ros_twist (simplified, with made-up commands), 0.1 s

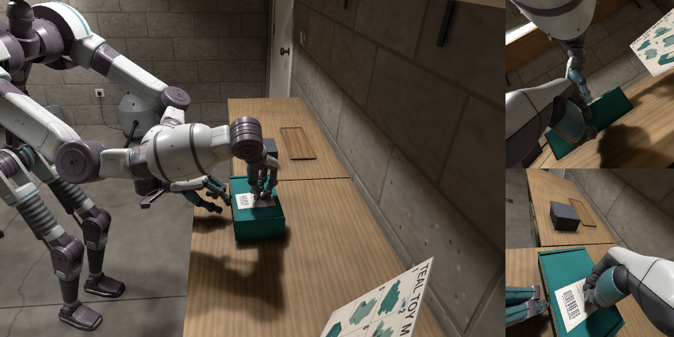R 911 -109 953, -9 -7 -99, 44 89 -10, 0, tips 20 49 152, 31 64 154, 6 63 154. L 798 -134 904, 73 13 -68, -67 -11 -74, 9, tips 21 -38 153, 23 -80 155, 9 -55 93. Base. Camera 1114 -966 1568, -22 83 -51, 97 26 1

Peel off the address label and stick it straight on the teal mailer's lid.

right_twist: {linear: {x: -0.064, y: -0.022, z: 0.002}, angular: {x: 0.00, y: 0.00, z: 0.00}}
right_gripper: {position: 0.000}
right_thumb: {thumb_x: 0.000, thumb_y: 0.000, thumb_z: 0.000}
right_index: {index_x: 0.000, index_y: 0.000, index_z: 0.000}
right_middle: {middle_x: 0.000, middle_y: 0.000, middle_z: 0.000}
left_twist: {linear: {x: -0.016, y: 0.013, z: -0.006}, angular: {x: 0.01, y: -0.04, z: -0.30}}
left_gripper: {position: 0.009}
left_thumb: {thumb_x: 0.000, thumb_y: 0.000, thumb_z: 0.000}
left_index: {index_x: 0.000, index_y: 0.000, index_z: 0.000}
left_middle: {middle_x: 0.000, middle_y: 0.000, middle_z: 0.000}
cmd_vel: {linear: {x: 0.000, y: 0.000}, angular: {z: 0.00}}
